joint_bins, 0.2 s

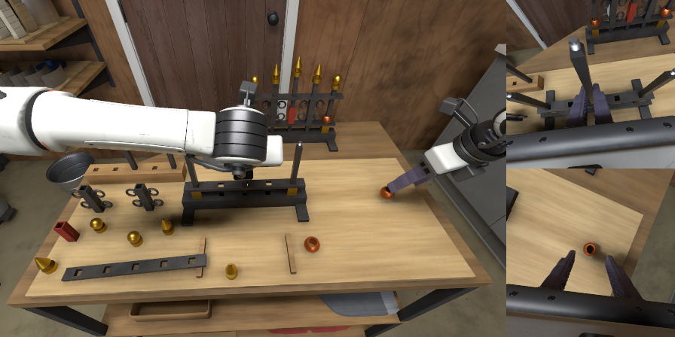R joints 110 74 -123 102 -92 56 14, 504 -400 92, 33 9 -94, 25 -97 0, 62. L joints 93 14 -98 106 -129 85 96, 532 -3 159, 64 -1 -77, -1 -100 0, 11. Torso joints 360. Base. Head -3 46. Camera 151 -4 530, 69 -4 -72, -5 -100 0

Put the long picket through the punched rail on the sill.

128 128 128 128 128 128 128 123 126 128 127 128 126 127 129 0 128 128 128 128 128 128
